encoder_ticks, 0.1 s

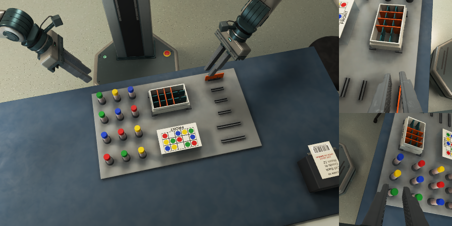R joints 96 50 -85 125 -80 64 -29, 511 -98 967, 10 51 -85, 96 18 22, 28. L joints 118 82 -121 127 104 -58 -26, 473 336 894, 20 -46 -87, -91 -41 0, 17. Torso joints 604. Base. Camera 1053 152 1791, -42 2 -91, 6 100 0
3141,2619,1077,3475,1140,2772,1721,28,3395,2987,673,3495,3230,1385,1754,17,604,0,0,2048

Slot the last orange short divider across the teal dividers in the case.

3129,2637,1052,3508,1059,2698,1889,28,3383,2997,674,3436,3319,1329,1528,17,601,0,0,2048
